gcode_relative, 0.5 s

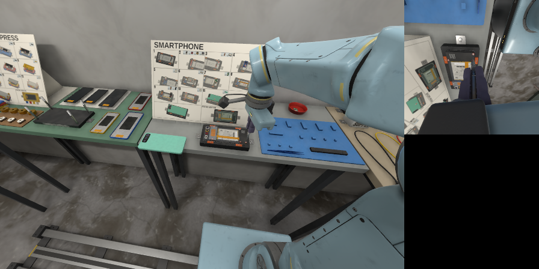R 388 94 101, 0 -1 -100, -97 -25 1, 7. Base. Head 8 46. Camera 20 196 426, 69 10 -72, 14 -99 0

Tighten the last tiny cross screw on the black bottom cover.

G91 G1 X-2.1 Y2.7 Z0.1 A0.2 B0.4 C53.1 S0.5
